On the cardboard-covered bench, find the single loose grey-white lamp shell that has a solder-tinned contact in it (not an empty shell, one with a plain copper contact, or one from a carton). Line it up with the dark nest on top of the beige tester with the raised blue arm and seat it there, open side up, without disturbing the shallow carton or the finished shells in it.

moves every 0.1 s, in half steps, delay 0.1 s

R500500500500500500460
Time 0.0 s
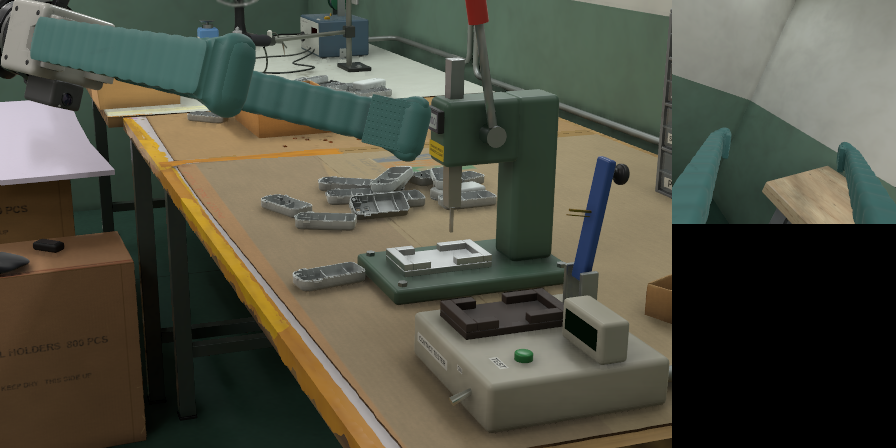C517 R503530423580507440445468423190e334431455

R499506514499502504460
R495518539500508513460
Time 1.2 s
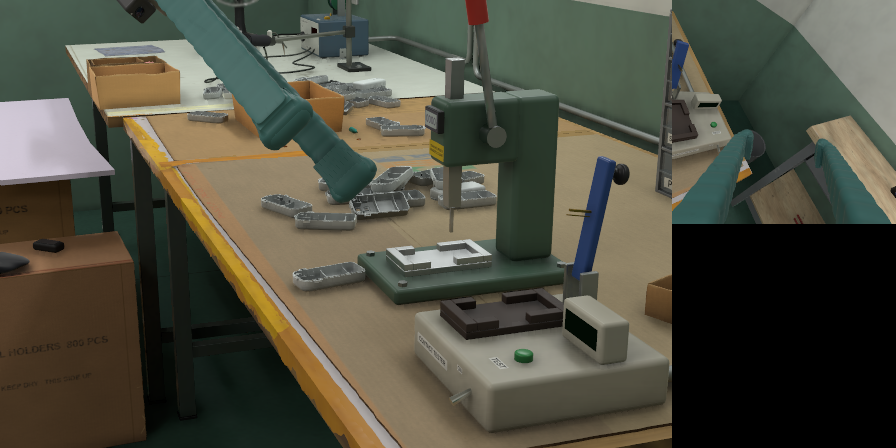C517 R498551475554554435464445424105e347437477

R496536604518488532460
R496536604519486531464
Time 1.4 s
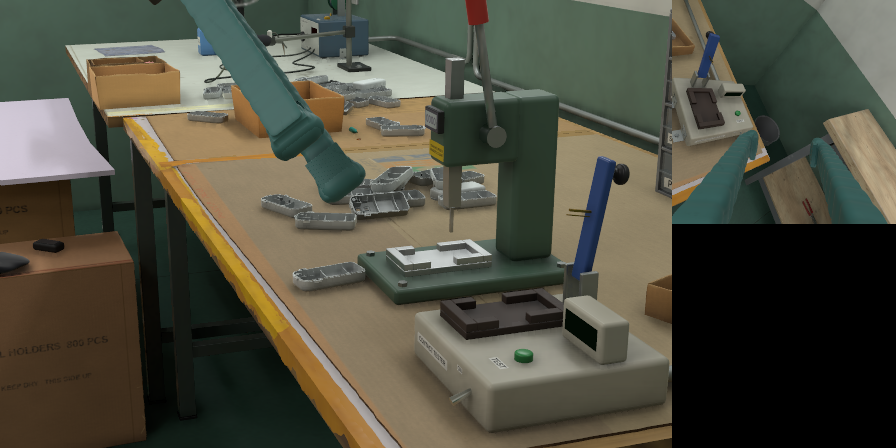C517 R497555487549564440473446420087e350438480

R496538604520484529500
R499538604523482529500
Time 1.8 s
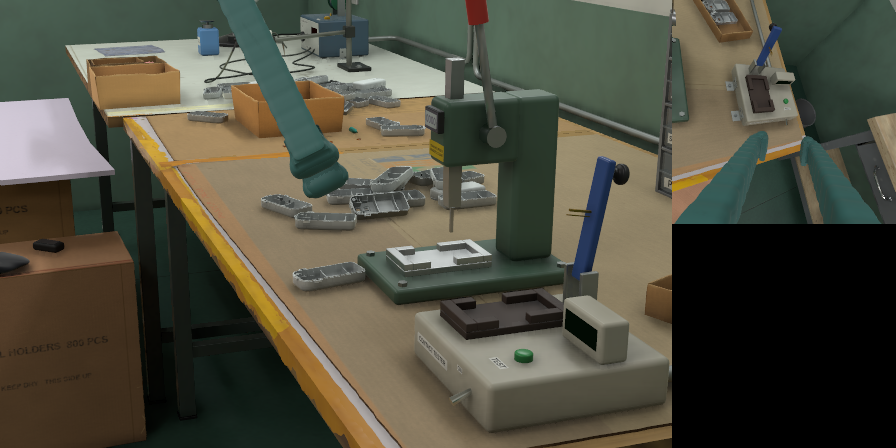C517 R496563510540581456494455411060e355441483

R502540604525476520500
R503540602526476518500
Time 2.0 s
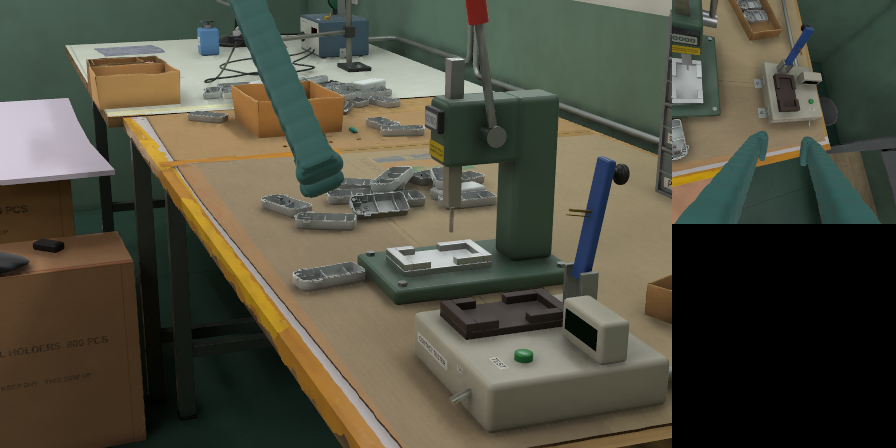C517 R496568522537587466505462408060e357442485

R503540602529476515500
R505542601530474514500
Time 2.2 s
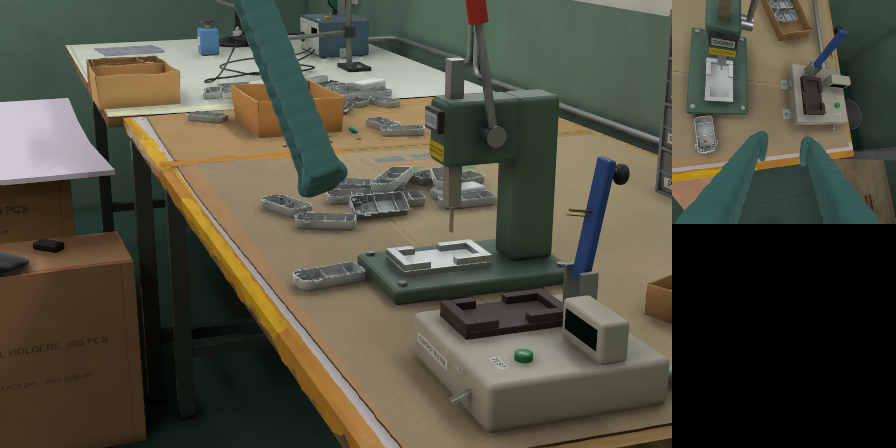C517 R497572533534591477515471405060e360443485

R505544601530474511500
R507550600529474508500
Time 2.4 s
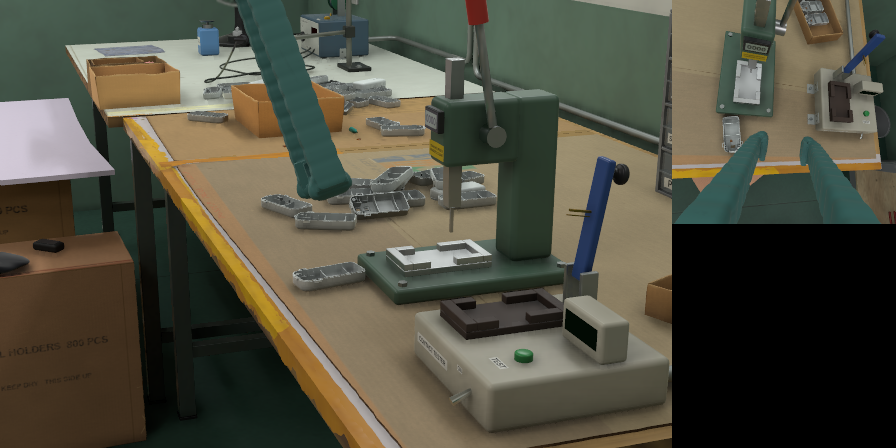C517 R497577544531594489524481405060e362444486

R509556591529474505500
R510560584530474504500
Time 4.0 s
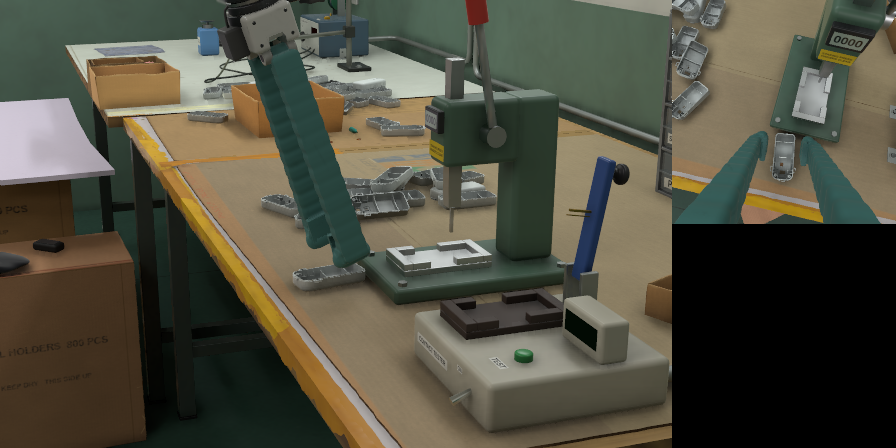C517 R500604567528595513541500409060e372449490

R500528497
R500524497
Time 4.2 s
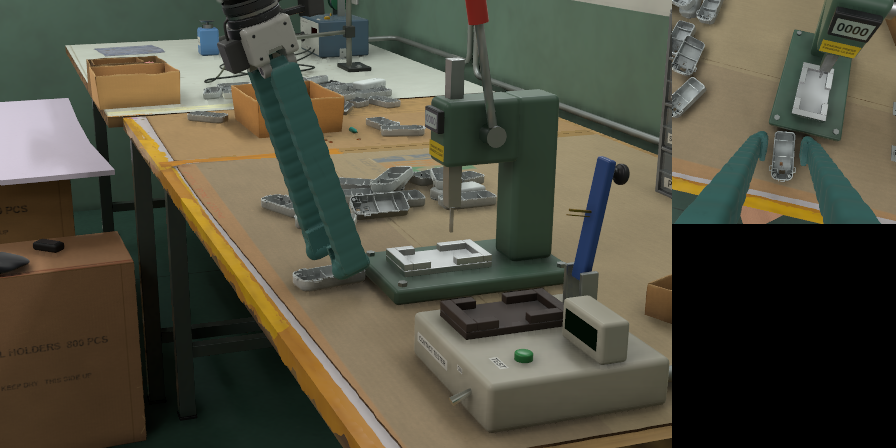C517 R500607566528595513541500409060e373450490

hold
R500504500
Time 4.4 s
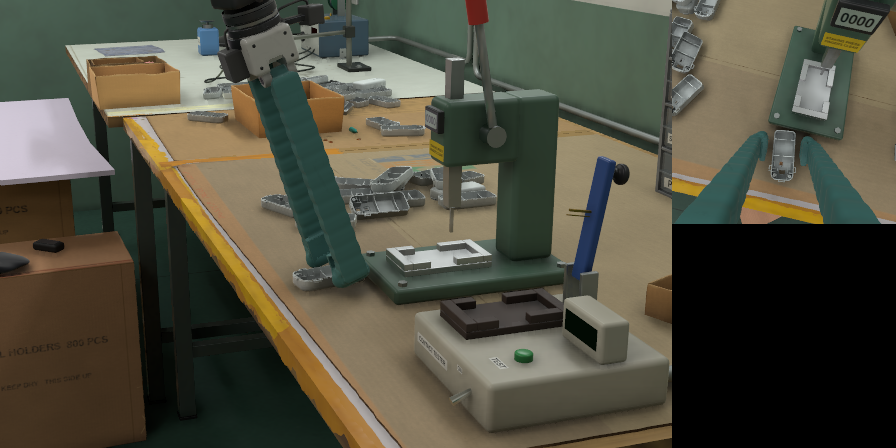C517 R500608566528595513541500409060e373450490

R500500500500500500477
hold
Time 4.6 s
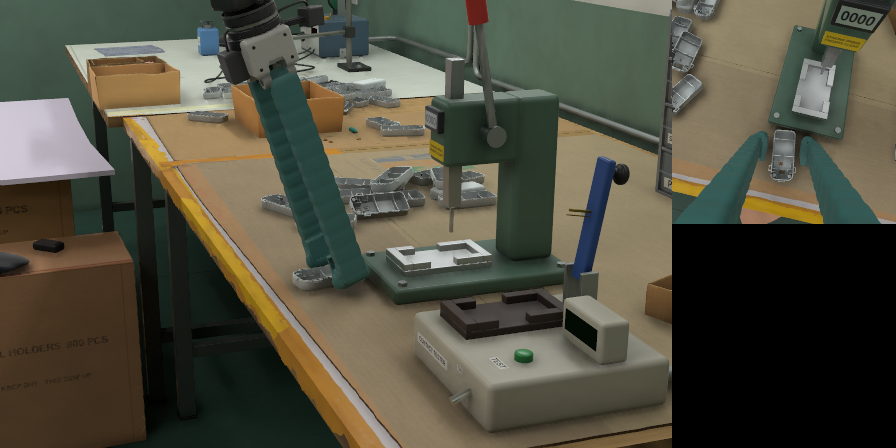C517 R500608566528595513541500409060e373450490

hold
hold
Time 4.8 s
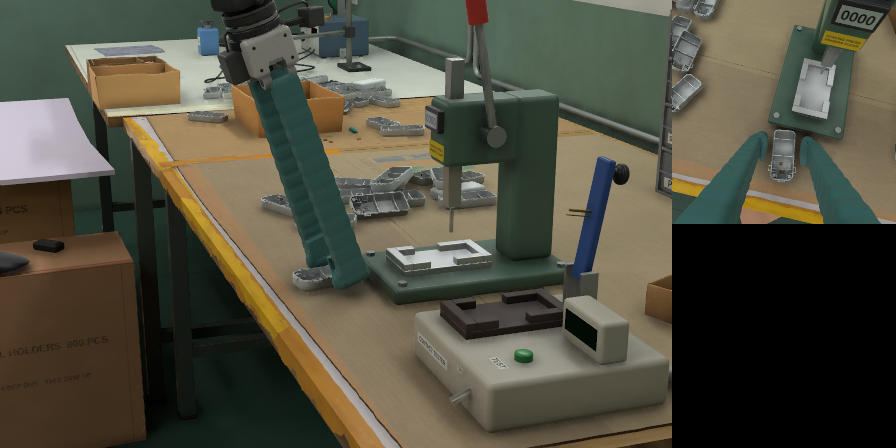C517 R500609566528595513541500409058e373450490

hold
hold
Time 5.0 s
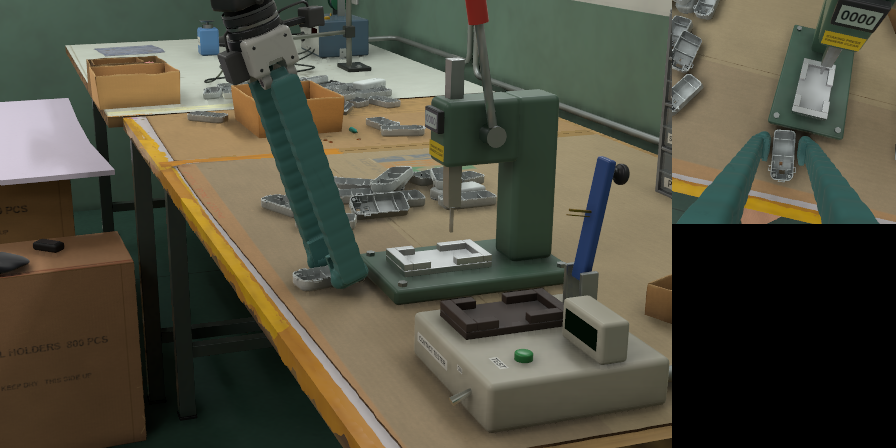C517 R500608566528595513541500409042e373450490

hold
hold
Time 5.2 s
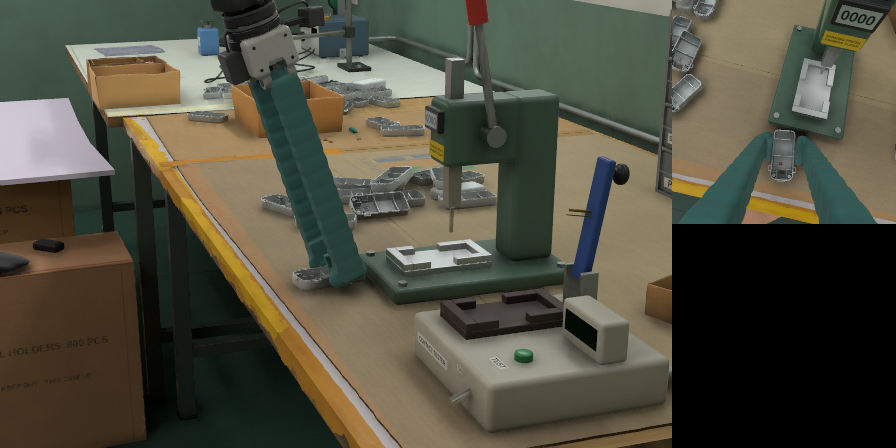C517 R500608566528595513541500409040e373450490

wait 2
R500498500
R500488500e500490500
R500472500e500472500
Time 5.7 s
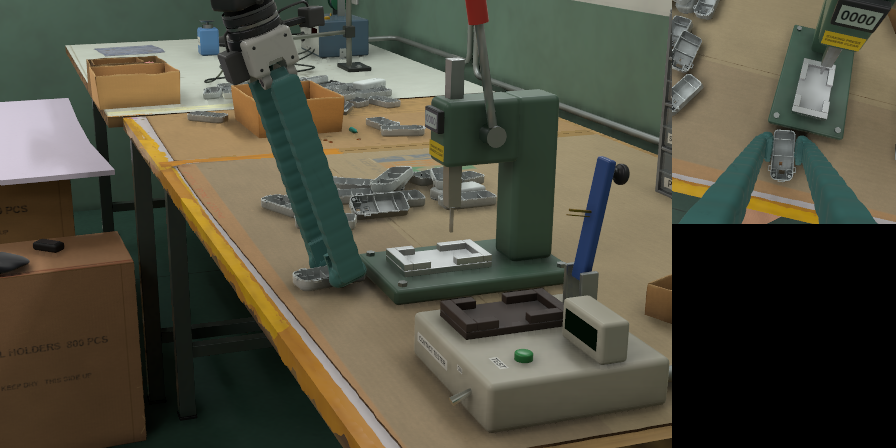C517 R500608566528595513541500409040e373450490

R500456500e500458500
R500448500e500454500
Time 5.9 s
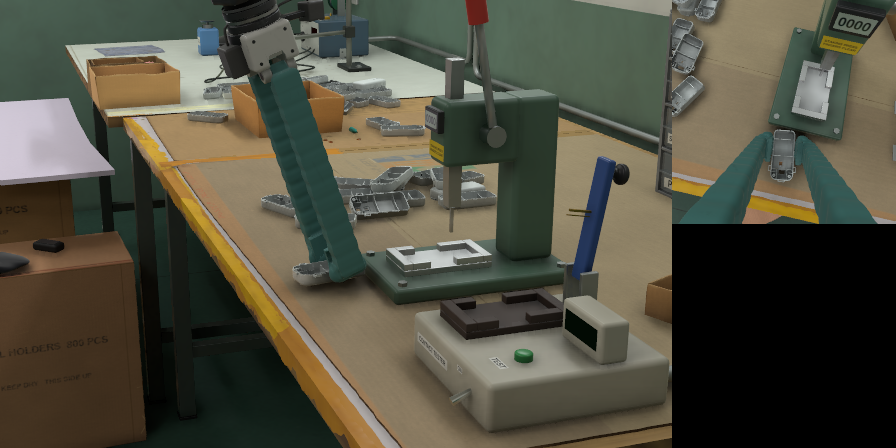C517 R500604566529595513541500409040e373445490

R500448500e498456499
R498456499e500458500
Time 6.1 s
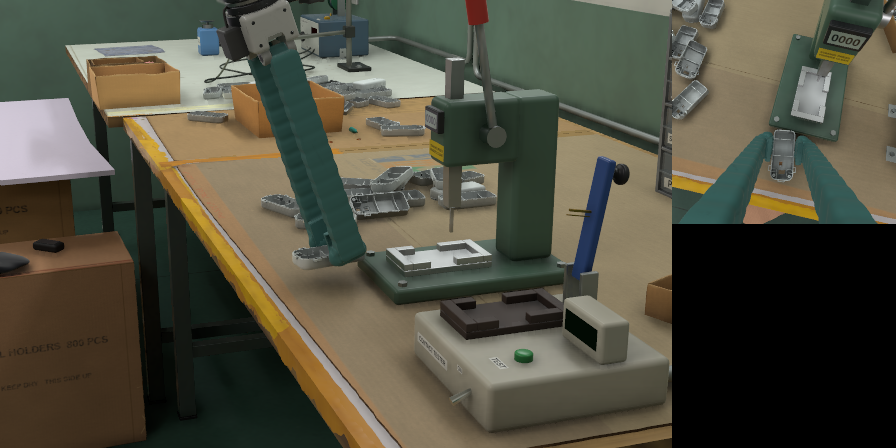C517 R500598566528595513541500409040e373440490

R498472499e505462504
R500486500
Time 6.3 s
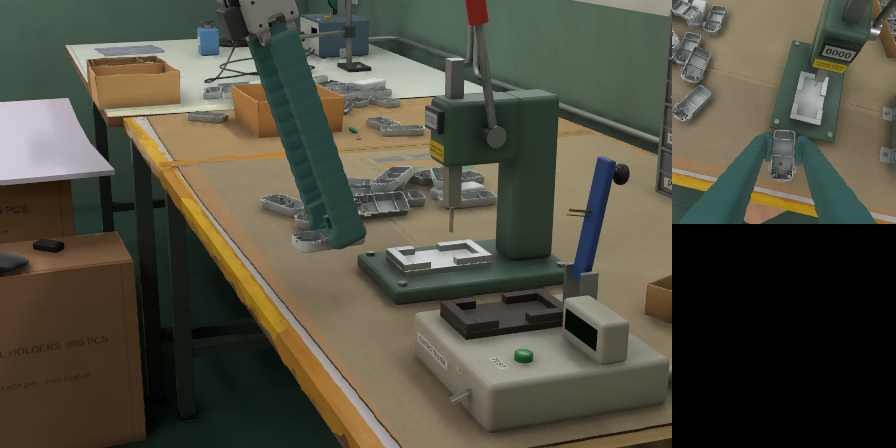C517 R500594566528595513541500409040e373436490

R500498500
hold
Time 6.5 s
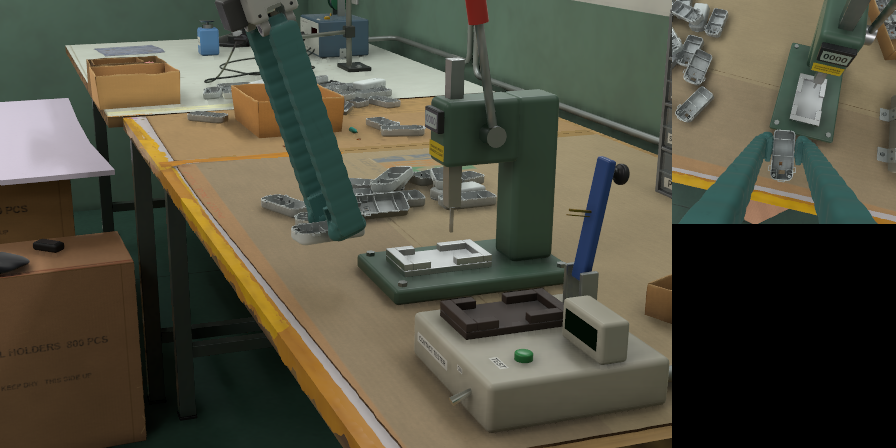C517 R500594566528595513541500409040e374435490

hold
hold
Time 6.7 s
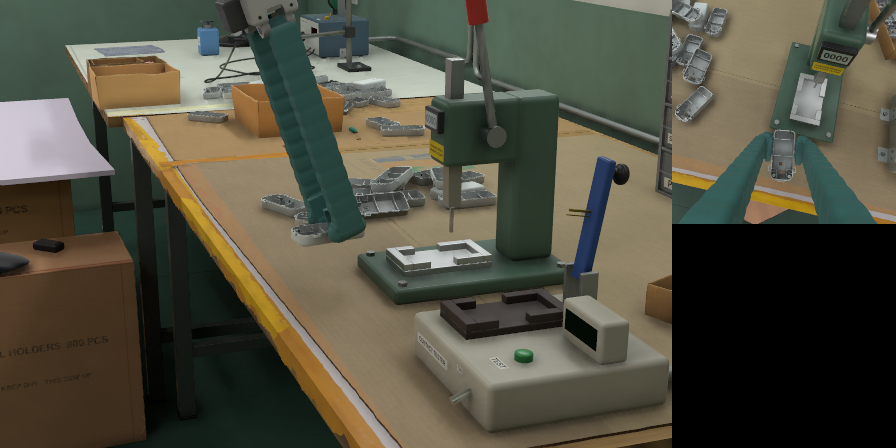C517 R500593566528595513541500409040e373435490

R501498498500502500500
R504496488500510500500
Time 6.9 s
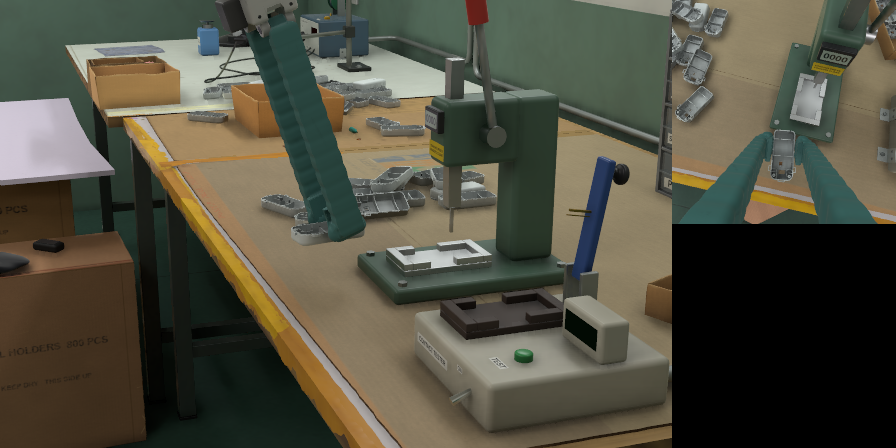C517 R500593566528595513541500409040e373435490

R509494476500518500500
R509492469500526500500
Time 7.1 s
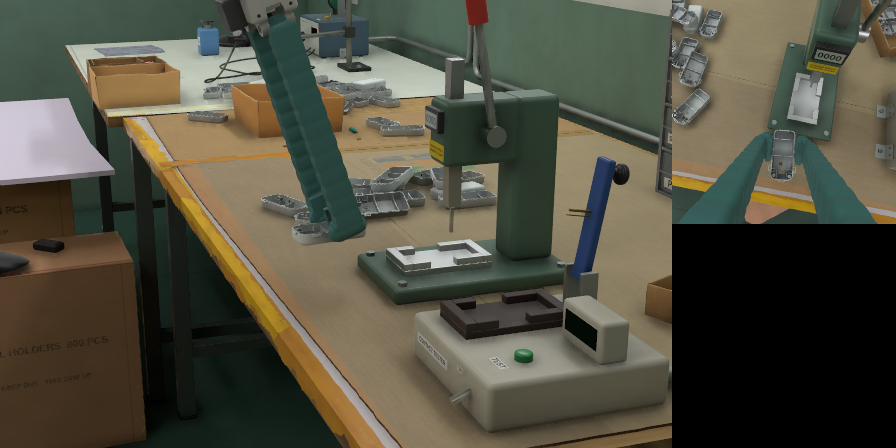C517 R501593564529595511535500406040e373435490

R509492469500534500500
R508494471498538499500
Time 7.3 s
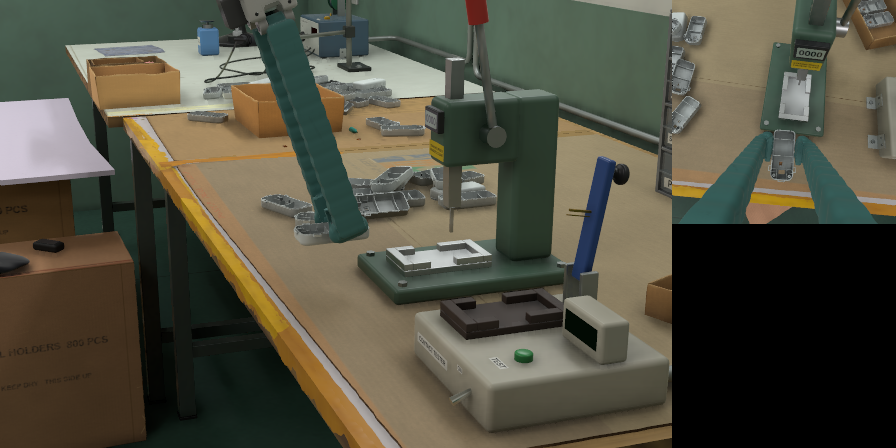C517 R502592560530595508524501403040e373435490

R506494469497540500500
R508494468497540500500
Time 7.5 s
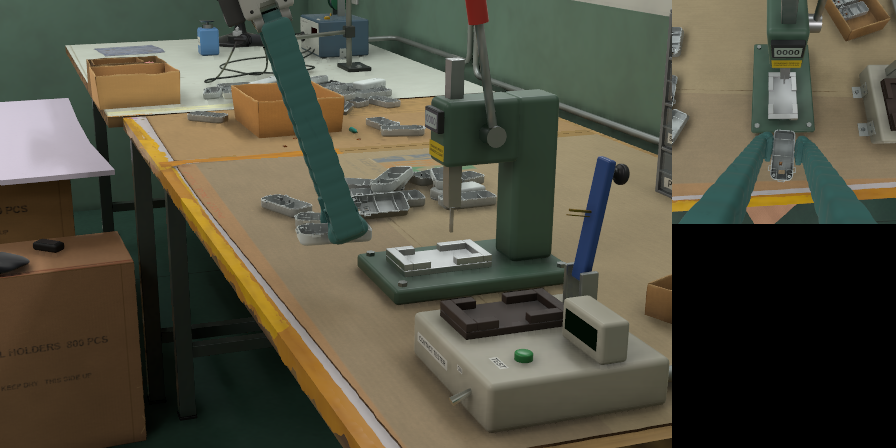C517 R503592557531595503509501400040e373435490

R508494468498538499500
R509492469498538499500
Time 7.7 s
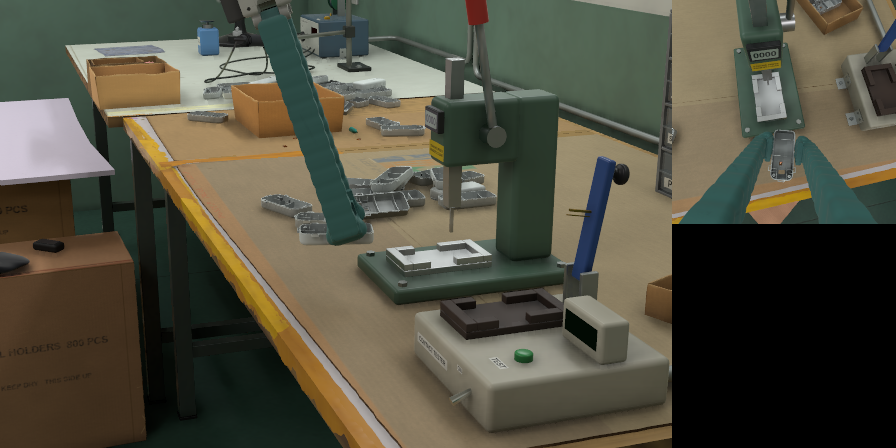C517 R503591554531595499495500400040e373436491

R509492469500538500500
R508494468499540502500
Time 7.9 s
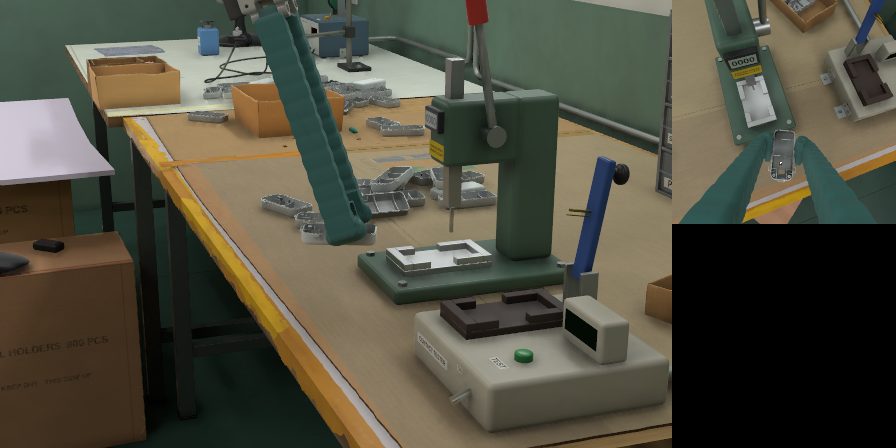C517 R504590550530595495481501402040e374436492

R506494469498540499500
R508492471498538499500
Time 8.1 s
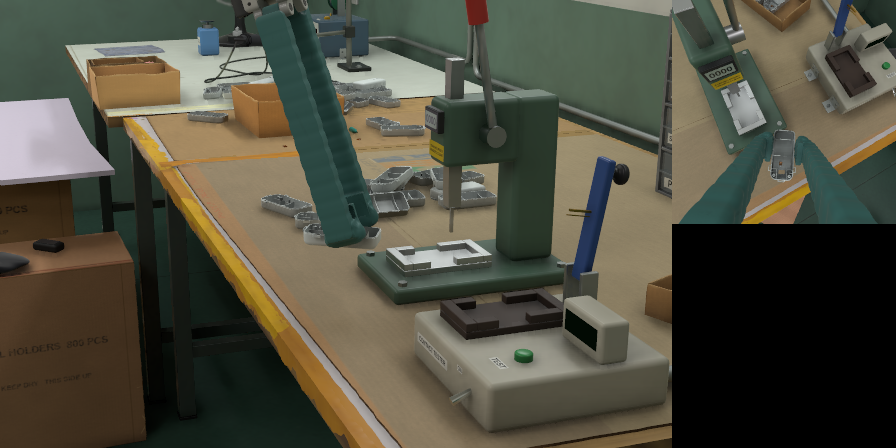C517 R505589547529595490466501406040e376437493

R509494469498538499500
R510494467499538502500
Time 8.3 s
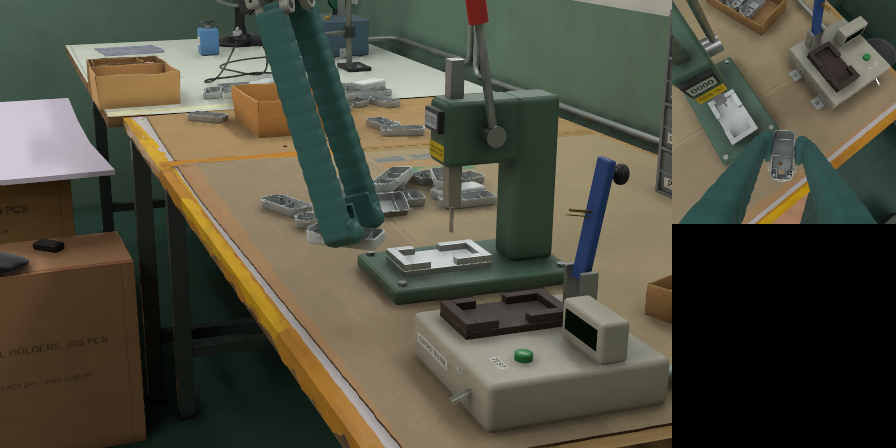C517 R506589544528595486454501411040e377438493

R509494469499538502500
R509494469498538499500
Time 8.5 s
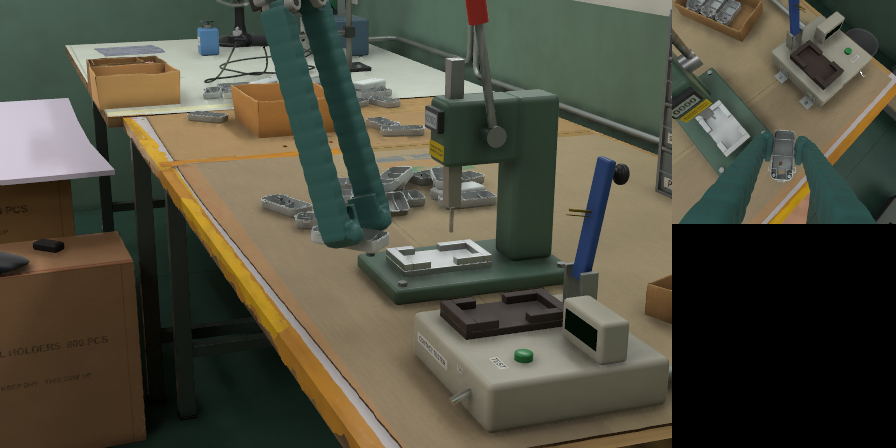C517 R507588540525595483442500419040e380440494

R509494469498540499500
R509494469498540499500
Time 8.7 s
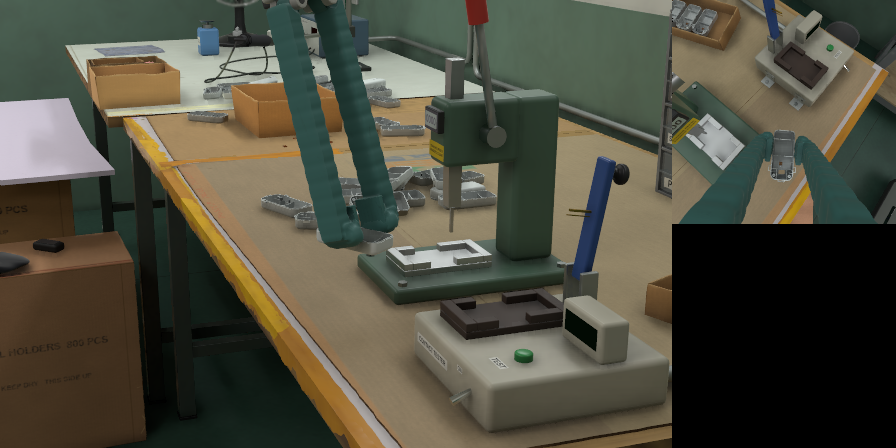C517 R508587537523595479430501428040e382442495

R512496469497538500500
R511494470498538499500
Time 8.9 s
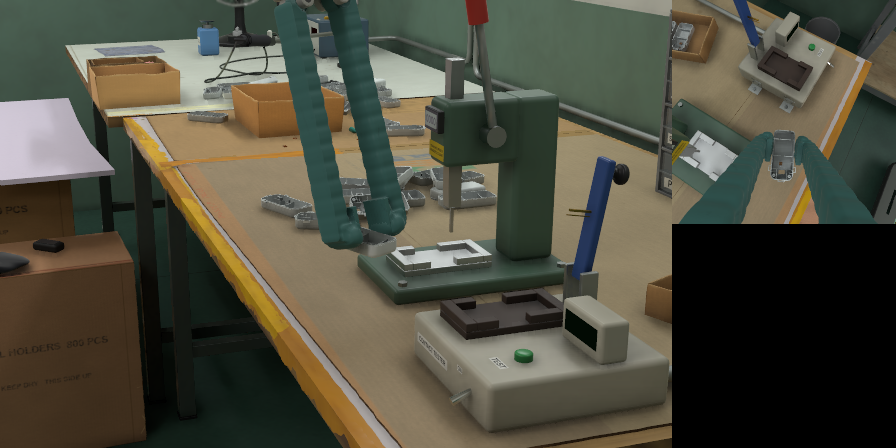C517 R509587534519595476421500439040e386444496

R512494472500538500500
R512494472500538500500
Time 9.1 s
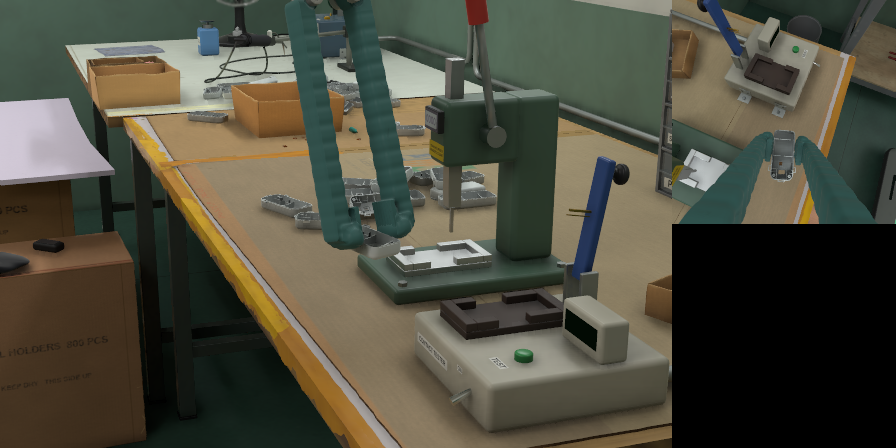C517 R510586531516595474413501451040e389446496

R514494470499538502500
R515494471497538500500
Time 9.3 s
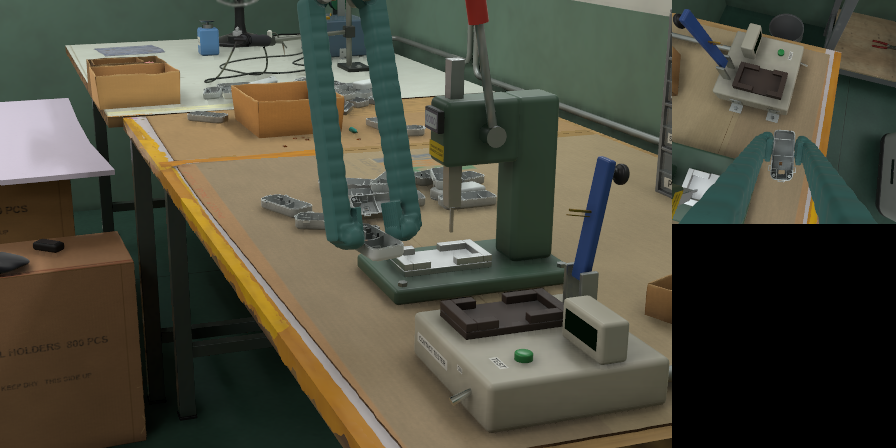C517 R512586528511595472407500464040e393448496

R515496471498538499500
R515494471498540499500
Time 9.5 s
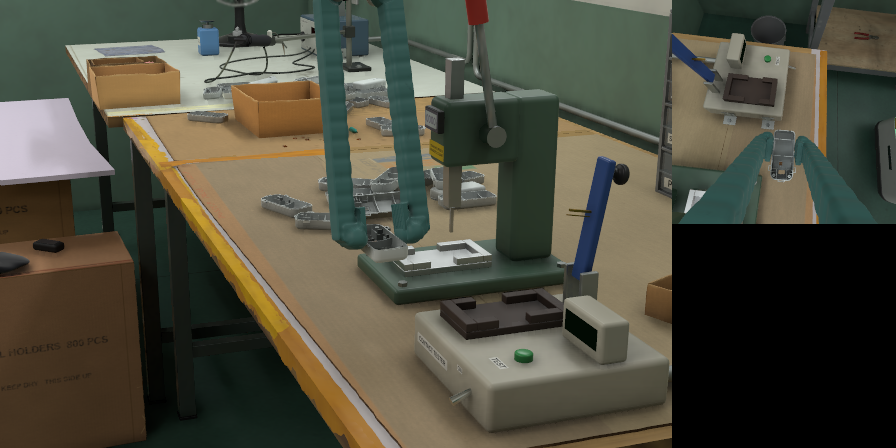C517 R513585525507595470403500477040e397451496

R515494471498540499500
R518496474499538502500
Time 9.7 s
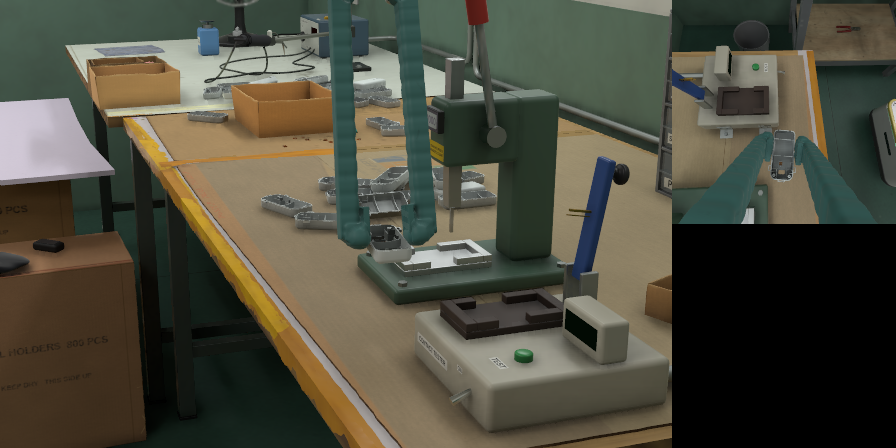C517 R515585521503595469400501492040e401454496

R518494474499538502500
R518496474498538499500
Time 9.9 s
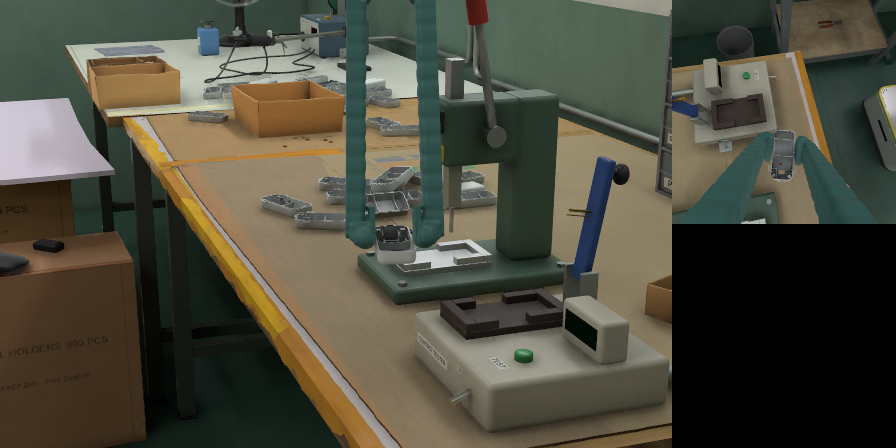C517 R517584519498595469400500507040e406458495

R517496475498538499500
R520496475498538499500
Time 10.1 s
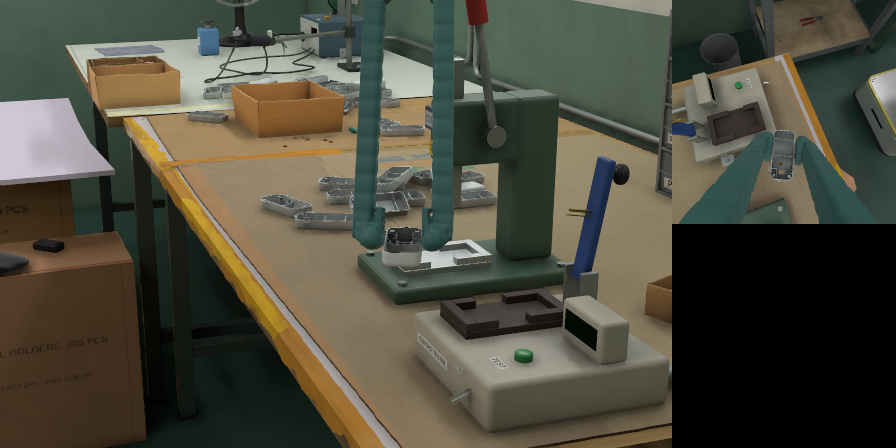C517 R519583516494595470402501521040e410461494

R523496475500538500500
R523496477500538500500
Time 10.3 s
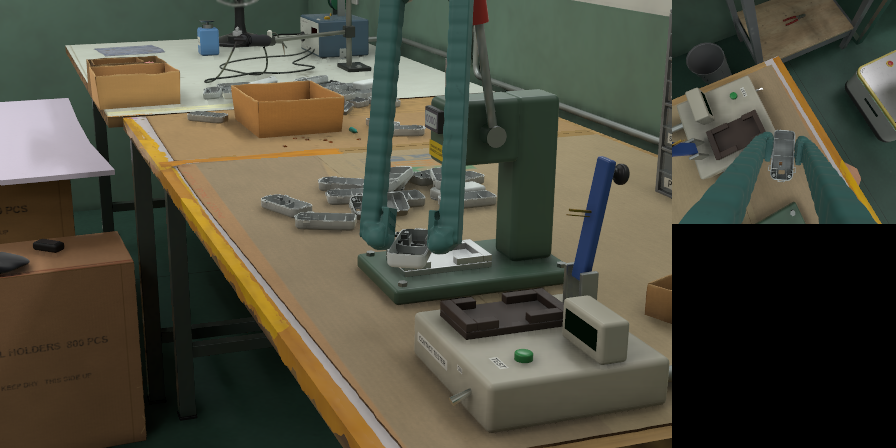C517 R521583513490595471406501534040e415465493

R523498477499538502500
R523500480499538502500
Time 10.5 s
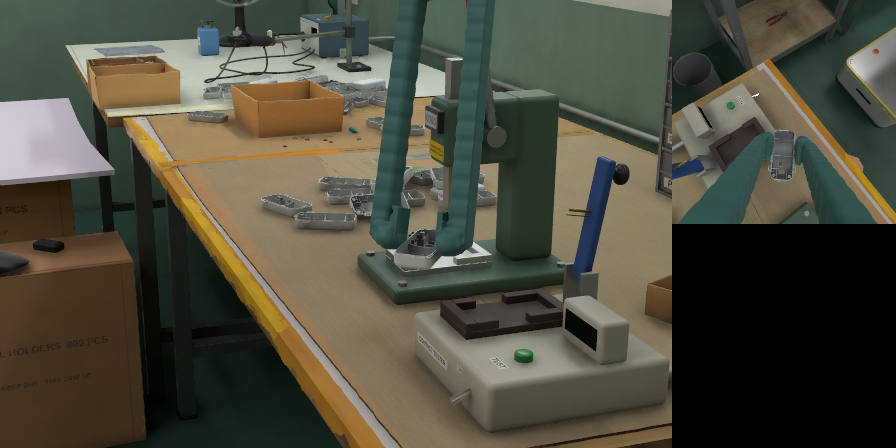C517 R524583511486595473412500548040e420469492

R523498480499538502500
R523498480498538499500
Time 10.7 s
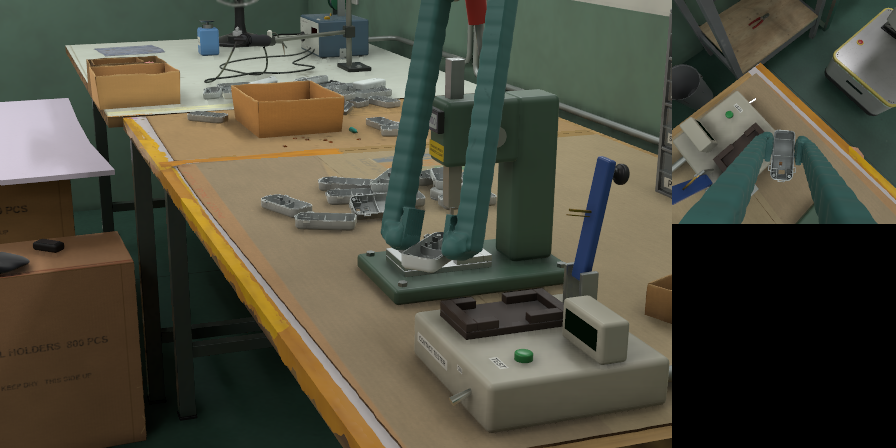C517 R526582509482595475420500560040e425474490

R526500480498538499500
R526502483500538500500
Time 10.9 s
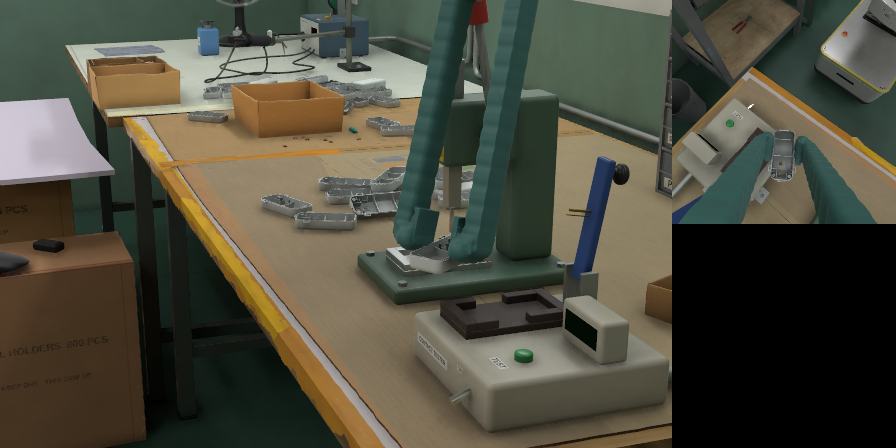C517 R529582507479595477429501570040e430478488

R526504483500538500500
R527504486500538500500
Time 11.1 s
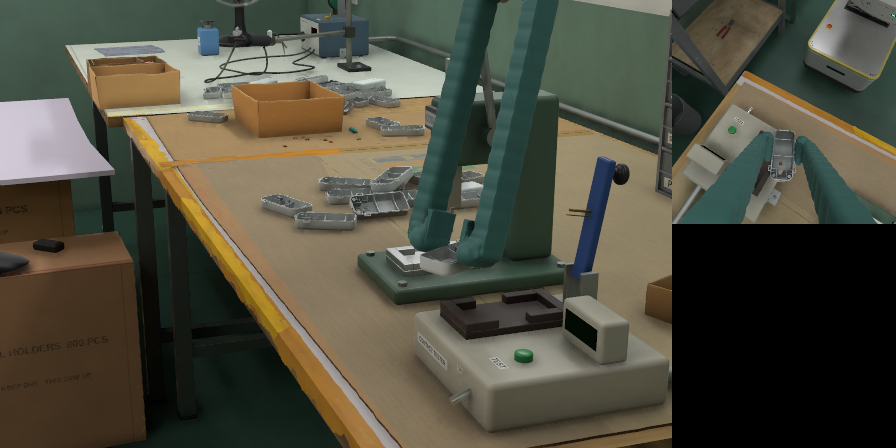C517 R532583505475595482443501582040e435484486

R527506486499538502500
R526508487499538502500
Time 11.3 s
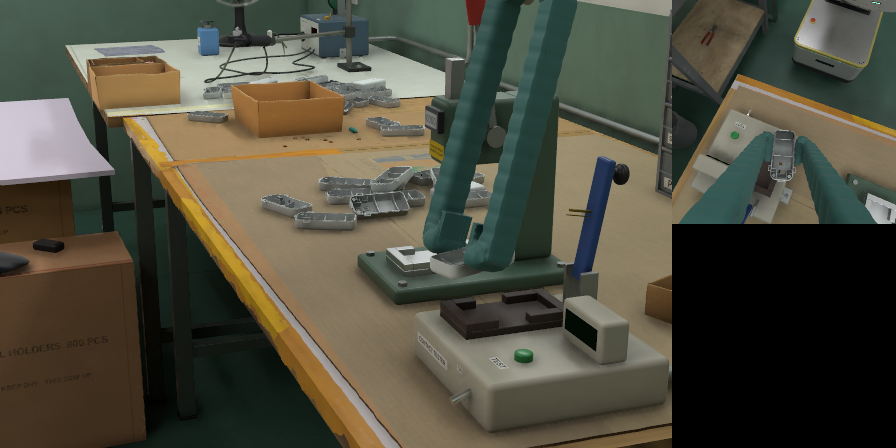C517 R535583504473595484452501587040e440489484

R524512489500536500500
R523516490500528500500
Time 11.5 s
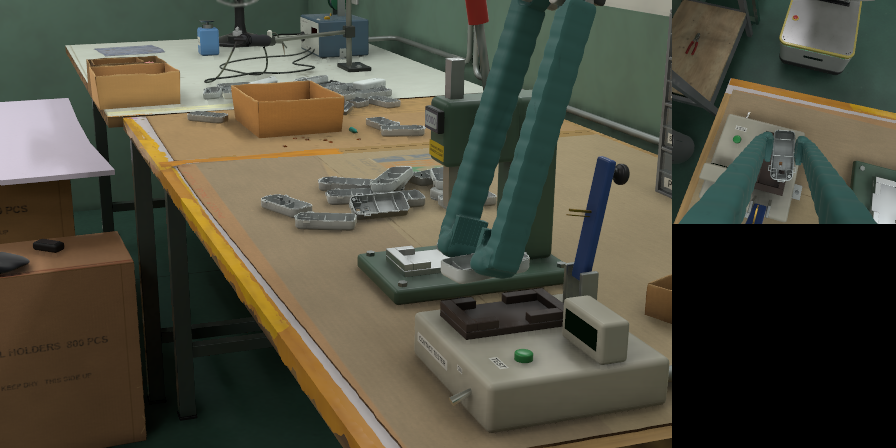C517 R537584502471595488464501593040e444494482

R521522493500520500500
R515526497500512500500
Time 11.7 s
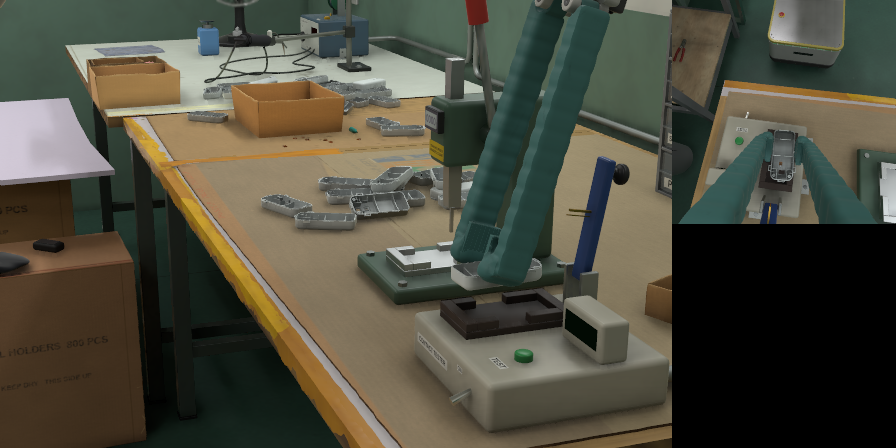C517 R540586502470595490471501596040e447499480

R510528497
R504518498
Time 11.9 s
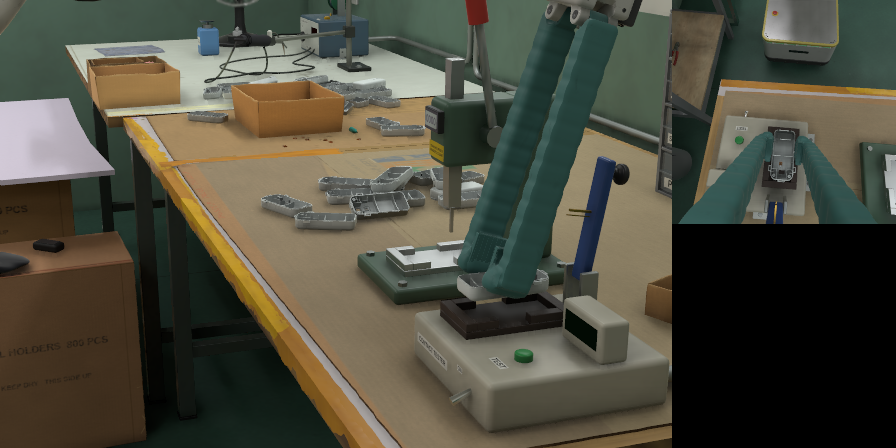C517 R541590501470595491474501596040e448501480

hold
hold
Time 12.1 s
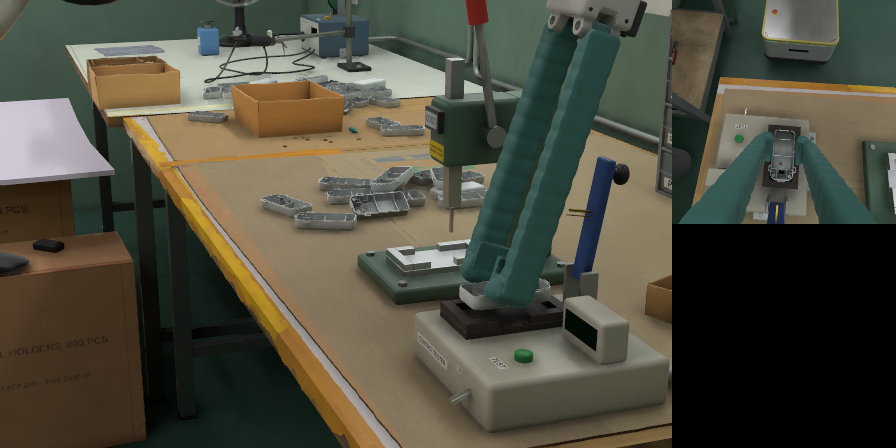C517 R541590501470595491473501596040e448500480

hold
hold
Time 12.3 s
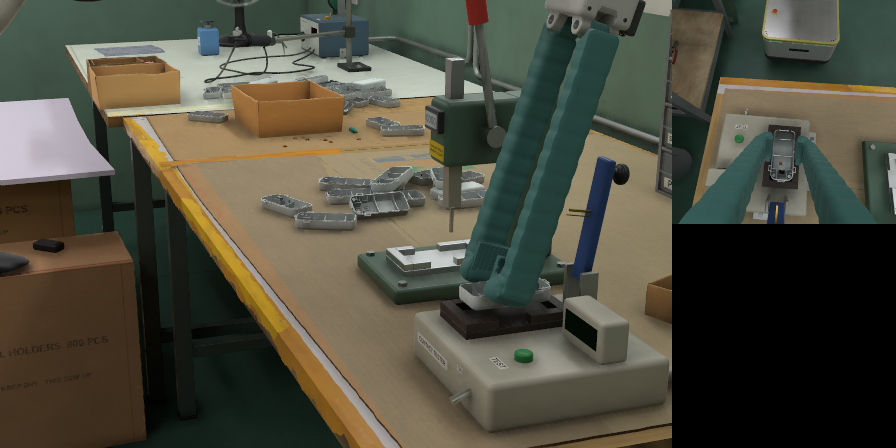C517 R541590501470595491473501596040e448500480

R500500500502500501500
R501504498503500500500
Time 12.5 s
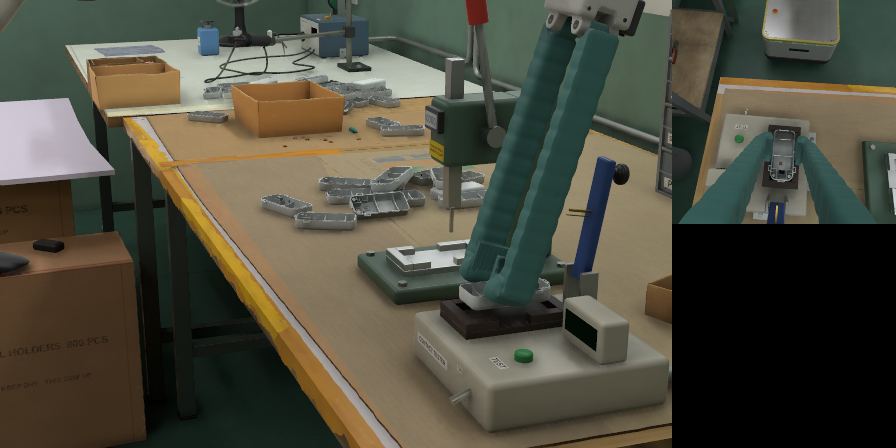C517 R541590501470595491473501596040e448500480

R501508498503500500500
R500510500503500500500
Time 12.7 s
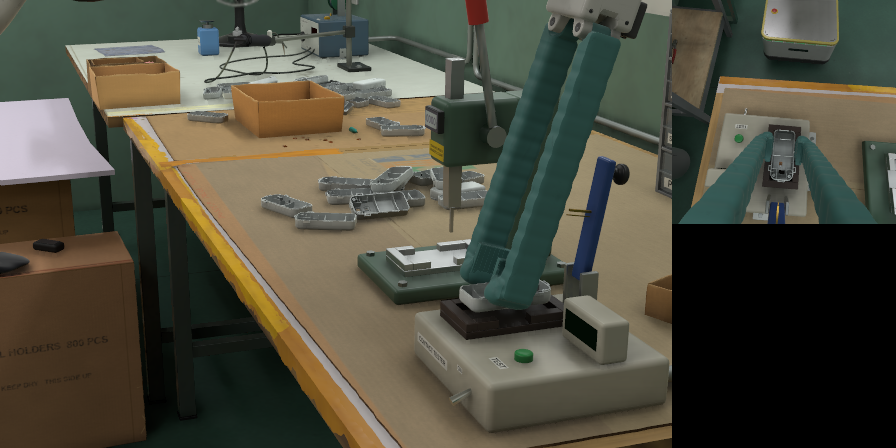C517 R541591501470595492473500596040e448500479

R502510501
R500510500
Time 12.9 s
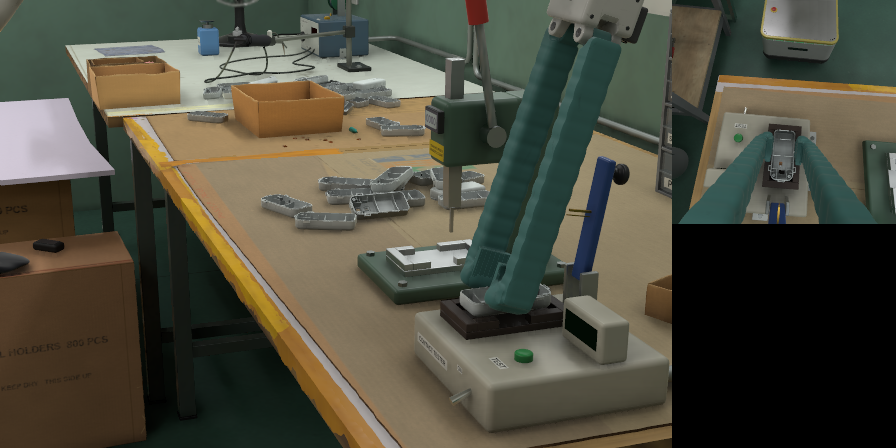C517 R541592501470595493473499596040e448500479

R500510500
R500510500
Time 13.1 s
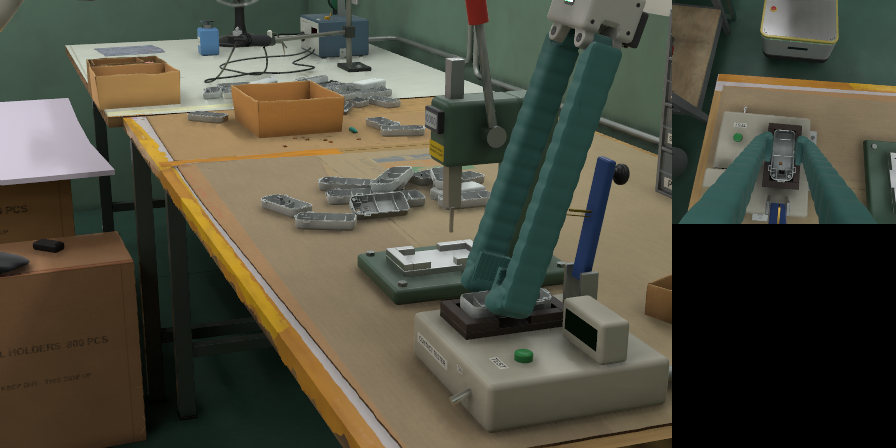C517 R541594501470595493473499596040e448500479

R500508500
R500500500
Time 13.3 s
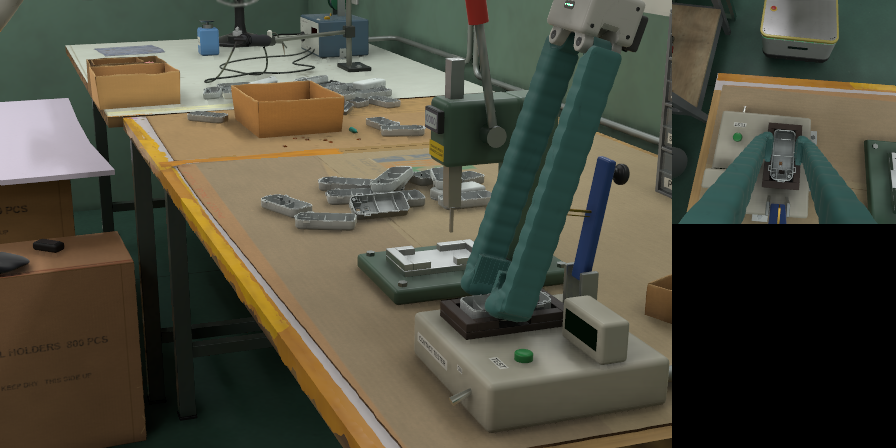C517 R541594501470595493473499596040e448499479

hold
hold
